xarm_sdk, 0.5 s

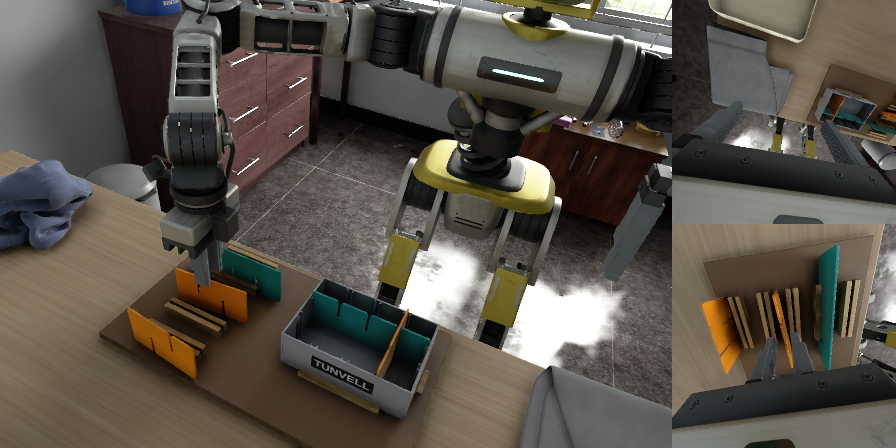R 466 -323 839, 0 0 -100, -100 -5 0, 21. L 509 176 1080, 0 0 -100, 0 -100 0, 110. Base. Camera 858 -4 1311, -75 -26 -61, -39 92 9
right.set_servo_cartesian([466.4, -323.3, 838.9, -179.9, 0.1, -87.3])
right.set_gripper_position(162)
left.set_servo_cartesian([509.4, 176.1, 1080.1, 180.0, 0.0, 0.0])
left.set_gripper_position(850)
base.move(0.0, 0.0, 0.0)

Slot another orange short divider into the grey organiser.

right.set_servo_cartesian([466.3, -323.2, 805.9, -179.9, 0.1, -87.3])
left.set_servo_cartesian([509.5, 176.2, 1080.0, 180.0, 0.0, 0.0])
